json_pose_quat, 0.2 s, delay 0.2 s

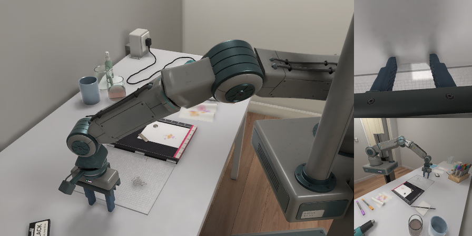R 14 662 774, 1 -1 -100, 46 89 0, 49. Camera -556 511 1428, 82 -7 -57, -9 -100 0
{"arm": {"position": [0.014, 0.662, 0.774], "rotation": [0.006, 0.237, 0.971, -0.002], "gripper": 0.049}}

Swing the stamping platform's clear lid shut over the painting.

{"arm": {"position": [0.015, 0.662, 0.781], "rotation": [0.007, 0.237, 0.971, -0.002], "gripper": 0.048}}
